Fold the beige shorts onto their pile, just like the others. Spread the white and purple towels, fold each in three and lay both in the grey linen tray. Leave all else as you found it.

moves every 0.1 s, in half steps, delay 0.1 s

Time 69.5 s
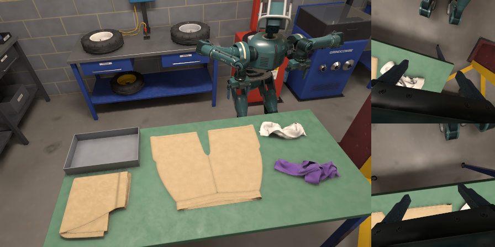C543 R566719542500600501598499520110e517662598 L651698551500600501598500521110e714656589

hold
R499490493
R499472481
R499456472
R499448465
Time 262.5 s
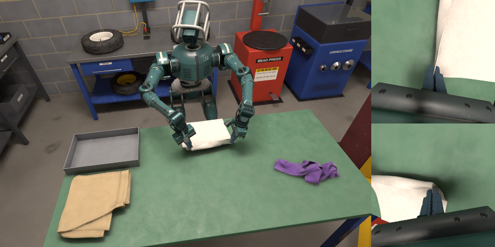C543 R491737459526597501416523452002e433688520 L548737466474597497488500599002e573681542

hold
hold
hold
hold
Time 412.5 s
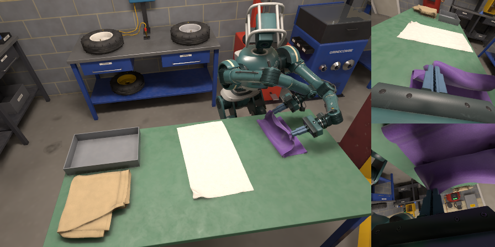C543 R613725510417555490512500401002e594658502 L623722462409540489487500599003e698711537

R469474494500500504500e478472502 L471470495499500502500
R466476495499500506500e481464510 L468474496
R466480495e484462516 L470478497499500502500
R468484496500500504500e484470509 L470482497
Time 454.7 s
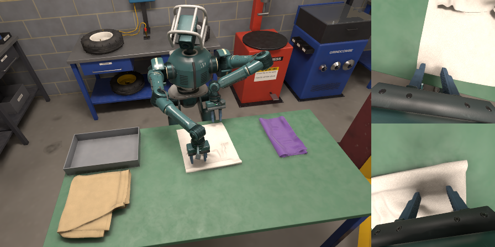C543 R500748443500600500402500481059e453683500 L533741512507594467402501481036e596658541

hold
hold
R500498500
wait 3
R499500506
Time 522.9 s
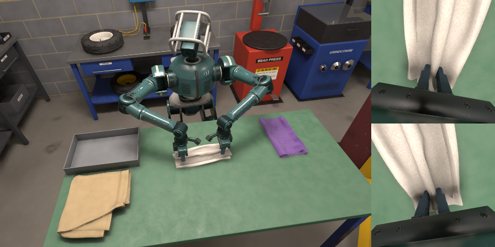C543 R480749449500600499512499401016e414676481 L535749458500600499487501599017e590673505

R497510501 L500510500500500500500
hold
R499510502502500501496 L503508499500500500496
hold
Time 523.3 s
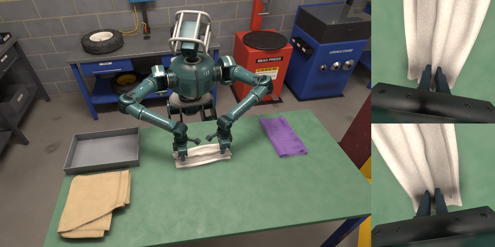C543 R480749449500600499512499401011e414676481 L535749458500600499487501599012e590673505

R499512502 L503508499501500498497
hold
L501510498
hold
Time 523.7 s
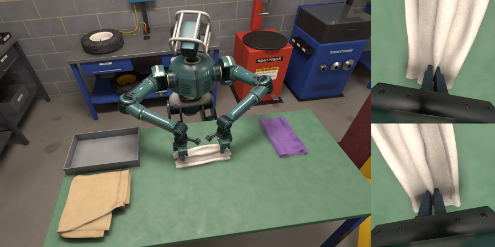C543 R480750449500600499512499401007e414676481 L535749459500600500487501599005e589673505

R497510501
hold
L503508499
R499512502
hold
hold
L501510498
R497510501
hold
hold
R499512502
L503508499
hold
hold
R497510501 L501510498
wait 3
R499512502 L503508499
hold
hold
L501510498
R497510501
hold
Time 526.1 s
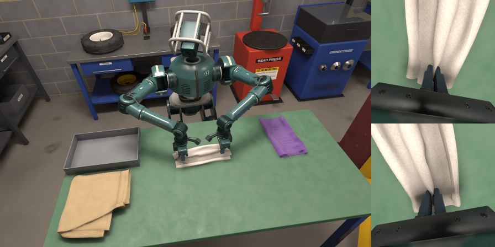C543 R480750449500600499512499401007e414676481 L535749459500600500487501599005e589673505

hold
R499512502
L503508499
hold
hold
L501510498
R497510501
hold
hold
R499512502 L503508499
hold
hold
hold
R497510501 L501510498
hold
hold
R499512502
L503508499
hold
hold
R497510501 L501510498
hold
hold
hold
R499512502 L503508499
hold
hold
hold
L501510498
R497510501
hold
hold
R499512502 L503508499
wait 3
R498504504 L501502498
R498498504 L503496499
R498490504 L502488501
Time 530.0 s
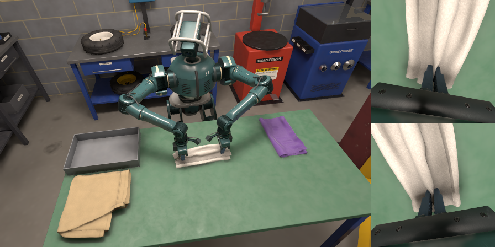C543 R479749449500600500513500401006e414676481 L535749458500600500487500599005e589673505

R498482504 L500480500
R499476502 L500476500
R499476502 L500476500502502501500
R499476502500502500495 L502476501
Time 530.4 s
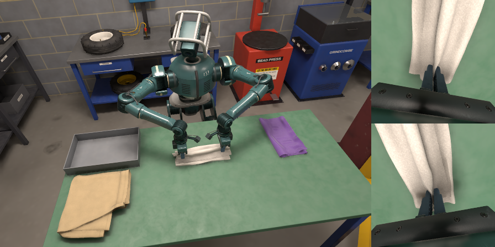C543 R479745450500600500512500401006e413675482 L535745459500600500488500599005e590671505

R499476502 L502476501
R499476502501500498500 L500476500
R499478502 L500478500
R499482502 L500482500
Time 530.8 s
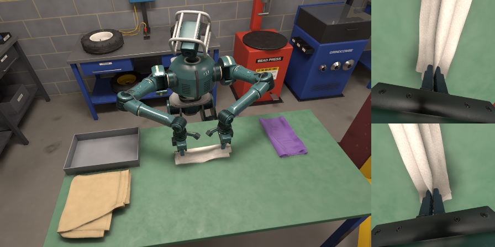C543 R479741450500600500512500401004e412673483 L535740459500600500488500599005e590669506

R499486502 L500486500
R500492500 L500492500
hold
R500500500
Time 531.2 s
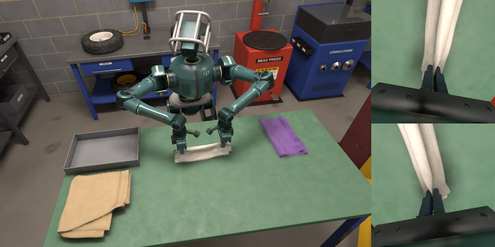C543 R479737451501600500512500401004e412672483 L535737459500600500488500599005e590668507

hold
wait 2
R497486501 L499486502
R496472503 L497472505
R494462506500498500500 L495460509500498500500
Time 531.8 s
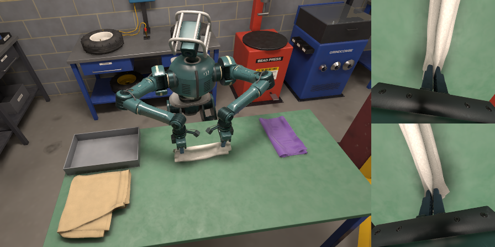C543 R479736451501600500512500401004e412671483 L535736459500600500488500599005e590667507

R492458510 L493458512
R491456511501498503500 L490458515500498500500
R488458514499498502500 L488458518500496500500
R486460517500496500500 L487460520500496500500
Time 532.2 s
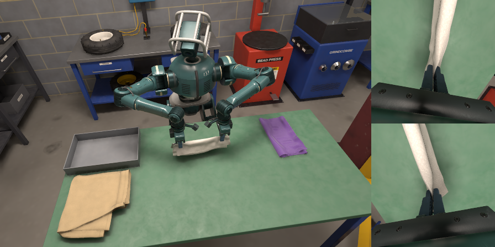C543 R477726453500600501513501401004e410668485 L533726462500600500486500599005e590663508

R482462520500494500500e481482517 L484462525501496498500
R480464523500494500500e480480519 L478464531501494498500e491470511
R477466529499494502500 L475466537500494500500
R474470531499494502500 L473472540500494500500
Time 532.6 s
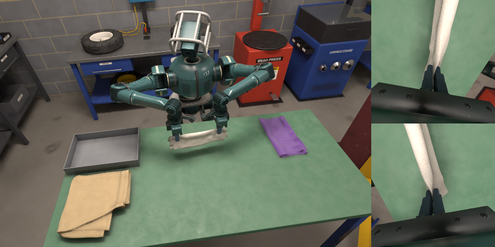C543 R473718458500600500517500401004e406664489 L529718468500600500483500598005e589657511

R474474531502494501500 L472476539500494500500
R474478531502494501500 L472478539500496500500
R475482529 L473482540502496501500
R477486529500496500500 L475488537502496501500
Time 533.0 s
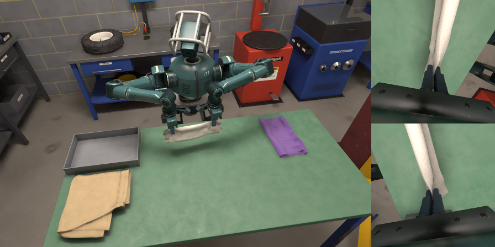C543 R468712465500600500521500402004e400663494 L522712476500600500479500598005e588653512

R480490523 L479492530500496500500
R488496514 L488496518
hold
hold
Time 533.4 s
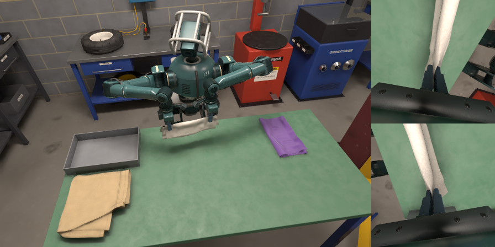C543 R464711469500600500523500403004e395663497 L519711482500600500477500597005e587650513

hold
hold
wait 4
B500499500
B500496499
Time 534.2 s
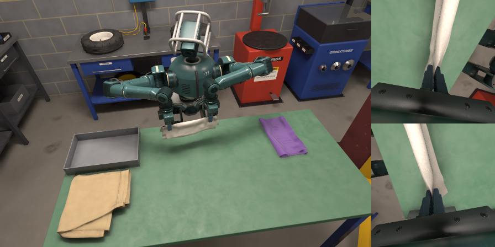C543 R464711469500600500523501403004e395663497 L519711482500600500477500597005e587650513

B500492499
R498500499 B500489499
B500487498
B500484497
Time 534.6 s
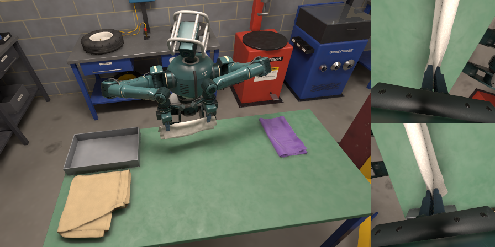C543 R461711468500600500522501403004e392663497 L516711481500600500477500597005e584650512

B499482497
B499479497
B500476497
B500474496
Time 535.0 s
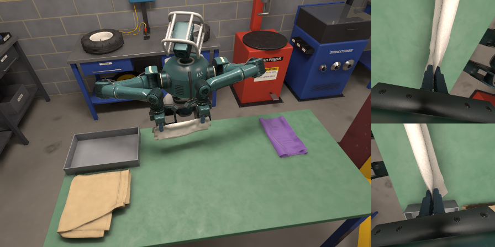C543 R452711467500600500522501402004e384663497 L507711480500600500478500598005e575650511

B499472496
B499470496
B499468495
B500466495
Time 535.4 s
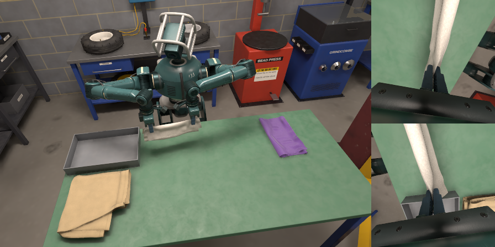C543 R439711466500600500520500402004e371663496 L494711478500600500479500598005e562650508

B500465495
B499464495
B499462494
B499462494
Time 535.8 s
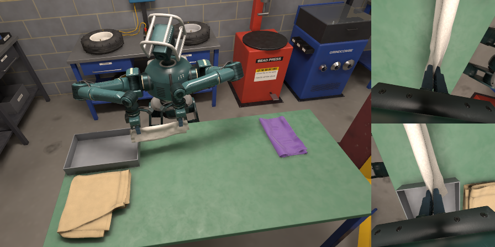C543 R424711464500600501519501402004e354663495 L480711475500600500480500598005e546650504

B499461494
B499461494
B499461494
B499461494
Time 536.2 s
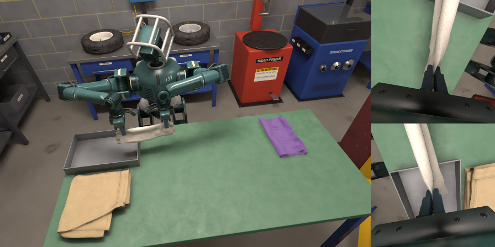C543 R403711463500600500517501401004e336663495 L459711473500600500482500598005e528650501

B500461495
B500462495
B499463494
B499464494
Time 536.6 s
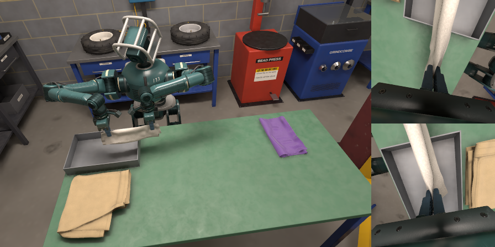C543 R384711462500600501515501401004e318663495 L440711471500600500484500599005e510650497

B499464495
B499466495
B499468495
B500470495
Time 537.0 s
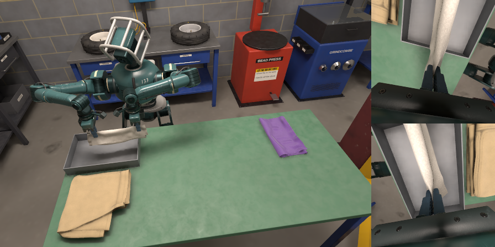C543 R367711461500600501514501401004e301663496 L423711469500600500486500599005e493650495

B500472496
B500474496
B499476497
B499478497
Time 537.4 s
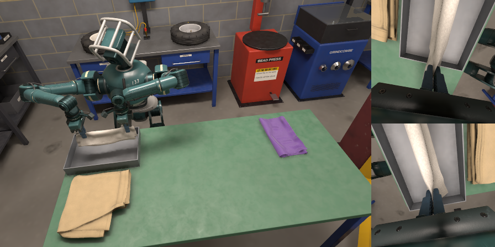C543 R353711461500600501512501401004e288663497 L409711468500600500487500599005e480650492

B500481497
B500484498
B500487498
B500490498
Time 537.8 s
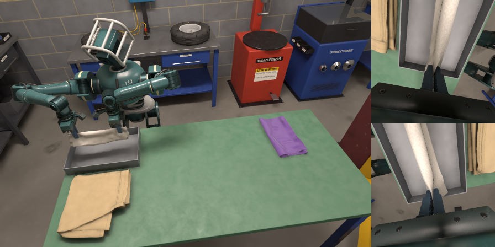C543 R344711461500600501512501401004e278663497 L400711468500600500488500599005e470650491

B500493499
B500495500
hold
hold
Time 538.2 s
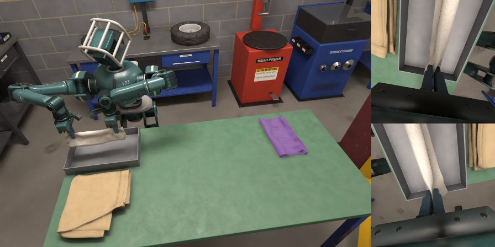C543 R340711461500600501511501401004e275663497 L396711467500600500488500599005e467650491

hold
hold
hold
R502510501 L502508501
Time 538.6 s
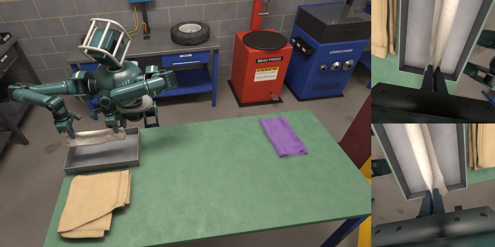C543 R340711461500600501511501401004e275663497 L396711467500600500488500599005e467650491

R505518503 L504518500
R507526504 L507526499
R507530504 L507530499
R507534504 L506534501
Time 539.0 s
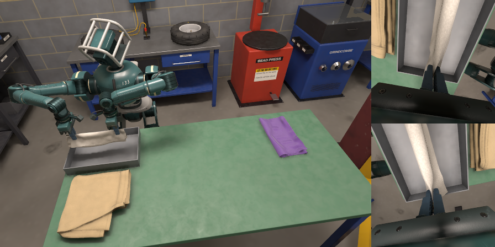C543 R341714461500600500511500401004e275664496 L397714467500600500488500599005e467652490

R507536504 L506536501
R507538504 L507536499
R505538503 L507536499
R505538503498498499500 L504538500
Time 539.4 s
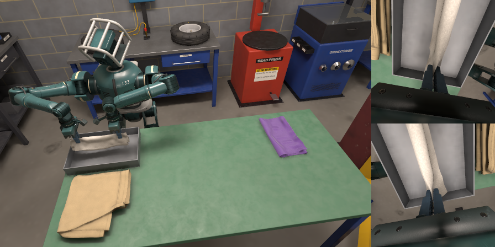C543 R342722462500600501511501401004e275667495 L398722467500600500488500599005e469655489

R504536502 L504538500
R502534501 L504534500
R500530500e502506496 L502530501
R500526500e501502498 L502528501
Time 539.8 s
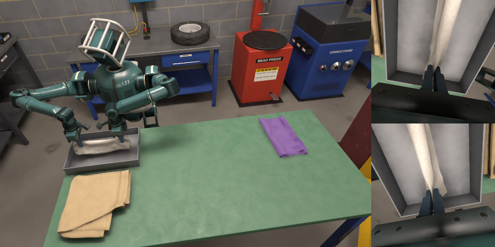C543 R343730462500600500512500401004e275670494 L399730467500600500488500599005e469659487

R500522500 L502524501
R500520500 L500518500
R500516500 L500516500
R500514500 L500514500
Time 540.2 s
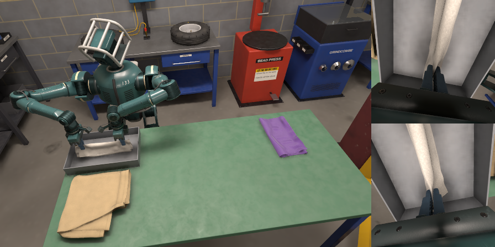C543 R343735463500600500512500401004e275671493 L399735468500600500488500599005e469661486

R500516500 L500514500
R500516500 L500514500e496500498
R501514498 L500516500e496500498
R500514500 L500516500
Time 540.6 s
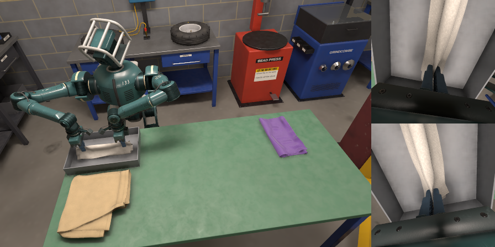C543 R343739463500600500512500401004e275673493 L399739468500600500488500599005e469662485

R500514500 L500514500
R500510500 L500508500
hold
hold
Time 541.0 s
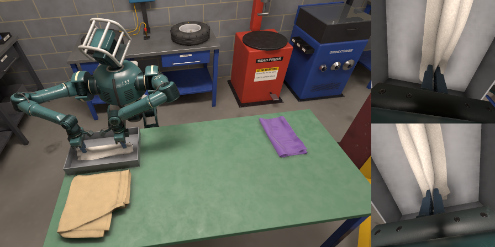C543 R343742462500600500512500401004e275674492 L399742468500600500488500599005e468663485

hold
R513500501 L513500501
R521500503 L522500501
R504500500 L504502500
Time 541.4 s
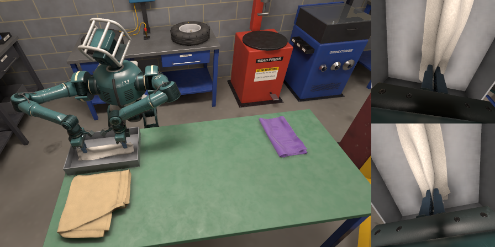C543 R344742463500600500512500401004e276674491 L400742468500600500488500599005e469663485

R480502496 L480502498
R466502495 L467502498
R471502498 L472502496
R496502500 L496502500
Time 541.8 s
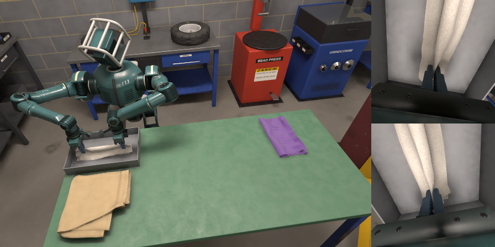C543 R341742462500600500512500401004e274674493 L397742467500600500488500599005e467664484

R520502502 L520500502
R532502504 L533500502
R529502505 L530502503
R504502500 L504502500
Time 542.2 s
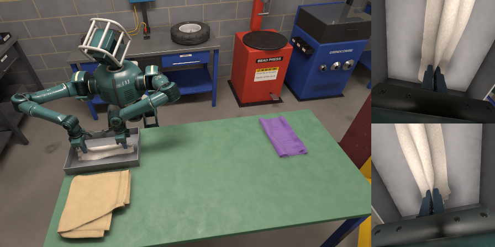C543 R345742463500600500512500401004e276674491 L401742468500600500488500599005e469664485

R480502496 L480502498
R468502496 L467502498
R471502498 L471502498
R496502500e501492503 L496502500
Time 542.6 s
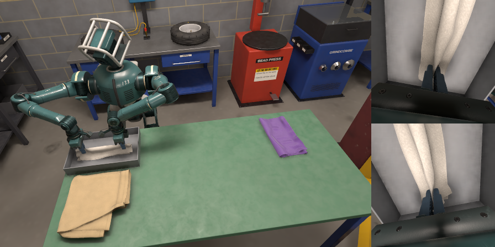C543 R341743462500600500512500401004e274675493 L397743467500600500488500599005e467664484

R517502502e516490488 L518502501e516494509
R517500502 L520500502
hold
R500500500 L500500500500500500500
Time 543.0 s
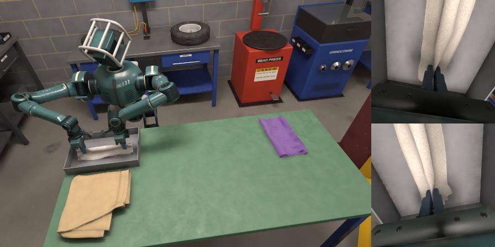C543 R343743462500600500512500401004e275674492 L399743467500600500488500599005e468664485

hold
hold
hold
R512502500502500501500 L512504502
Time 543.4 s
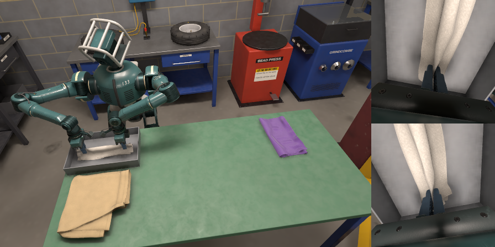C543 R343743462500600500512500401004e275674492 L399743467500600500488500599005e468664485

R520504502 L520506504
R506504501 L506506501
R483506498 L485504498
R472506496 L471504498
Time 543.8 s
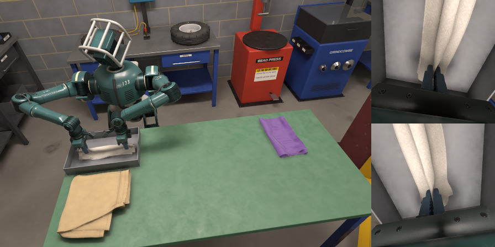C543 R345744463499600501512501401004e277674490 L401744468500600500488500599005e470664485

R474506497 L474506497
R496506500 L496506500
R517506502 L517504502
R529504502 L529504502
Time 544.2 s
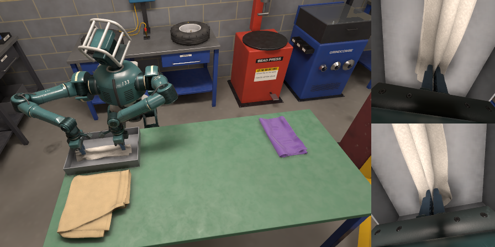C543 R342745462500600501512501401004e274676493 L398745468500600500488500599005e466665484

R524504502 L526506503
R504504500 L504506500
R483506498 L483506498
R472508496 L472506496
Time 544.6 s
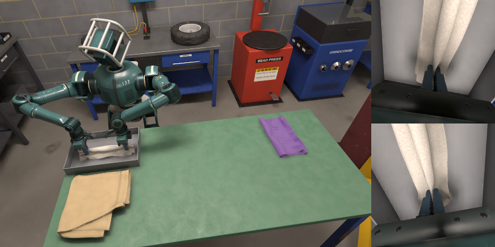C543 R345745462500600501512501401004e277675490 L401746468500600500488500599005e470665485

R474508497 L476506498
R494506499 L496506500
R512506502 L515506502
R515506502 L515506502
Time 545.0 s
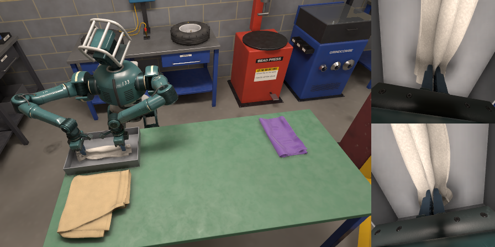C543 R342746462500600500512500401004e274677492 L398747467500600500488500599005e466666483

hold
L503502499
hold
L503500499
